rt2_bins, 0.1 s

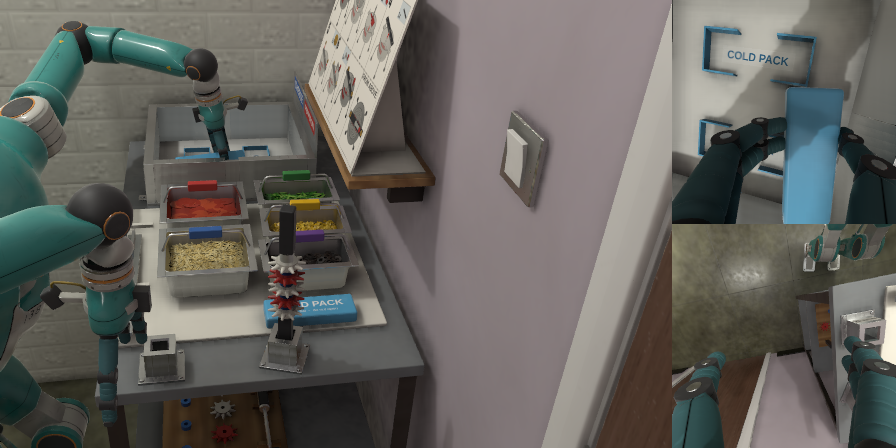R 364 -327 990, 0 0 -100, 0 100 0, 126, tips 0 -75 146, 12 73 147, -12 73 147. L 421 501 916, 15 20 -97, 25 -96 -16, 54, tips 0 68 146, 12 -4 142, -12 -4 141. Base. Camera 571 -1018 1631, 7 86 -51, 100 -5 5

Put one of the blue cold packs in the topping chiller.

0 128 129 129 130 128 128 37 128 130 128 128 126 128 128 126 128 128 128 140 126 127 127 175 128 128 128 128 128 128 128 128 128 128 128 128
